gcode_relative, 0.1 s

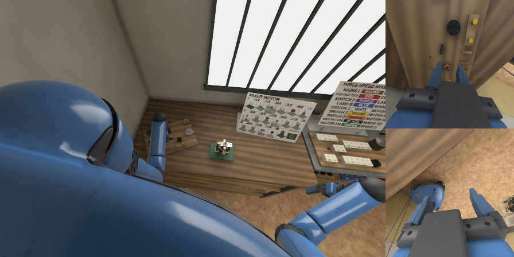R 452 -441 202, 0 0 -100, 0 -100 0, 94. L 388 414 80, 0 0 -100, -75 -66 1, 36. Base. Head 30 58. Camera 90 34 922, 46 27 -85, 50 -87 0

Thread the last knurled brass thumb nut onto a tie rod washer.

T2 G91 G1 X-4.3 Y6.3 Z-3.9 A-0.1 B0.0 C2.8 S35.8
